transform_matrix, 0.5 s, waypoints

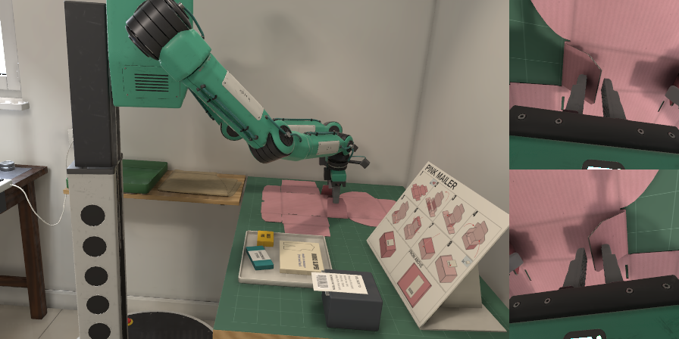R 659 103 60, 10 16 -98, -19 -97 -18, 22. L 689 245 58, 3 -19 -98, -19 -96 18, 22. Base. Camera 134 -1263 577, 16 94 -29, 99 -15 5
right matrix: 0.976 -0.191 0.101 0.659 -0.205 -0.966 0.159 0.103 0.067 -0.176 -0.982 0.060; gripper: 0.022
left matrix: 0.981 -0.191 0.029 0.689 -0.182 -0.965 -0.190 0.245 0.064 0.181 -0.981 0.058; gripper: 0.022
base: 0.000 0.000 0.000

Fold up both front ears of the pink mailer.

right matrix: 0.978 -0.193 0.080 0.642 -0.196 -0.980 0.039 0.062 0.071 -0.054 -0.996 0.097; gripper: 0.044
left matrix: 0.980 -0.194 0.048 0.689 -0.190 -0.979 -0.076 0.290 0.062 0.065 -0.996 0.095; gripper: 0.043
